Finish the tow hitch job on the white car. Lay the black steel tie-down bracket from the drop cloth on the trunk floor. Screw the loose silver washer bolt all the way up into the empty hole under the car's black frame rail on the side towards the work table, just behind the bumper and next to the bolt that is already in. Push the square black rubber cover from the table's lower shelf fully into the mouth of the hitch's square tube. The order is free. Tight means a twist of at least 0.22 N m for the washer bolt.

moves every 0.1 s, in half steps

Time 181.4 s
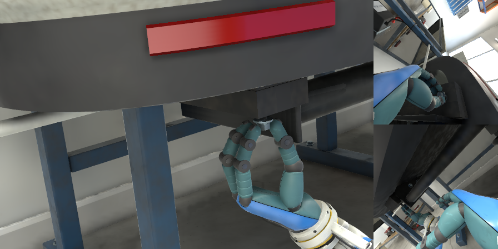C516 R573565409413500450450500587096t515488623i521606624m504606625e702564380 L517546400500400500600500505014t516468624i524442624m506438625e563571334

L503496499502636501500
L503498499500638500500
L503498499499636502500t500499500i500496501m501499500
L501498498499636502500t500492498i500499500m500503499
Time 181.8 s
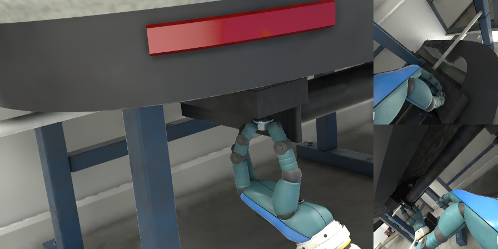C516 R572565409413500450450500587096t515488623i521606624m504606625e702564380 L517546400500400499568500427014t515468624i524440624m506437625e548565312

L501498498499622502500t501484495i499504499m500507497
L501498498498582499500t502477491i498510497m499511495
L500498500498524499500
L500498500500454500500t504479491i499508497m500511495e537526511
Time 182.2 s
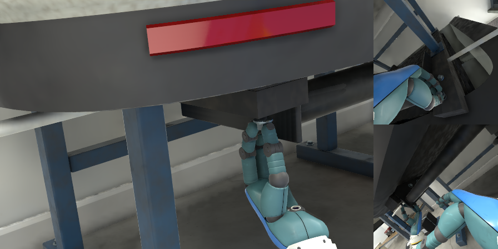C516 R572565409413500450450500587096t515488623i521606624m504606625e702564380 L517546399499400500532499405008t515464623i523443624m505439624e533555305

L499498502501400503500t503482493i499506498m500510496
L499498502499372502500t503480492i499507498
L497498501498362499500t502479491i499507497
L497498501499362497500t502477491i499509497m500507497
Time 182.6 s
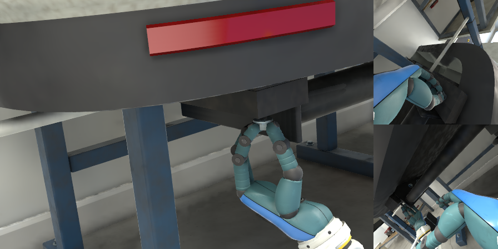C516 R573565409413500450450500587096t515488623i521606624m504606625e702564380 L517546400500400500590500456006t516464623i523444624m505443623e551566314

L497498501501362498500
L496498500500362500500
L496498500499376497500t501478491i498507497
L497498501499420497500t501479492i498506498m500506498
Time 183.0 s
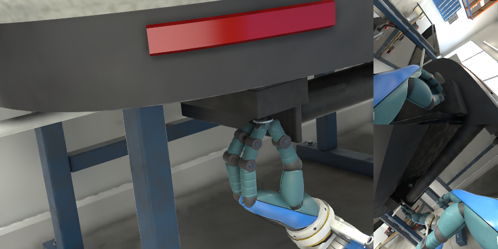C516 R573565409413500450450500587096t515488623i521606624m504606625e702564380 L517546400500400500594500535005t516464623i524444624m506443623e564570338

Lt501480492i498505498m500504498
Lt500482493
L496498498501498498500t500483494m500504499
Li499506498m500503499
